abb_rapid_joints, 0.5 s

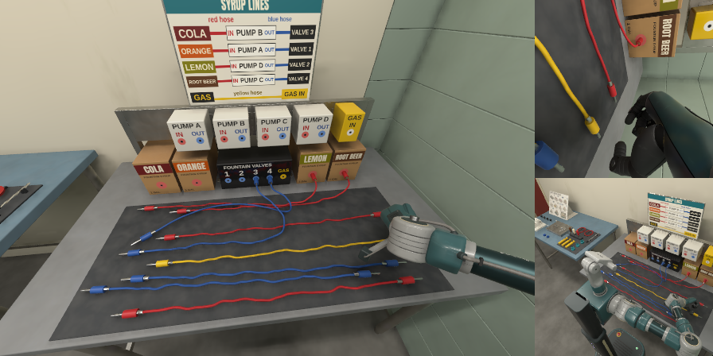R joints 34 89 -58 130 16 -77 44, 423 -442 71, 0 -71 -71, 100 0 0, 17, tips 17 25 107, 17 69 108, 7 44 74, -10 41 66, -21 39 60. Torso joints 596. Base. Head -6 41. Camera 135 -12 565, 75 -8 -66, -10 -99 0
MoveAbsJ [33.9,89.1,-57.8,129.6,15.6,-76.9,43.7], vmax, fine, tool0;
g_MoveTo 16.6;
Set_thumb [17.3,24.9,106.6];
Set_index [16.9,69.2,107.8];
Set_middle [6.6,43.7,73.7];
Set_ring [-9.8,40.5,66.3];
Set_little [-21.1,38.8,59.7];
Set_torso [596.2];
Set_base [0.0,0.0,0.0];
Set_head [-5.9,41.0];

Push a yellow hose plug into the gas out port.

MoveAbsJ [30.5,86.8,-60.5,125.4,7.8,-73.6,49.1], vmax, fine, tool0;
g_MoveTo 16.4;
Set_thumb [17.7,24.2,106.6];
Set_index [16.8,69.2,107.7];
Set_middle [6.6,43.7,73.8];
Set_ring [-9.8,40.5,65.8];
Set_little [-20.8,38.7,59.7];
Set_head [-5.9,41.1];
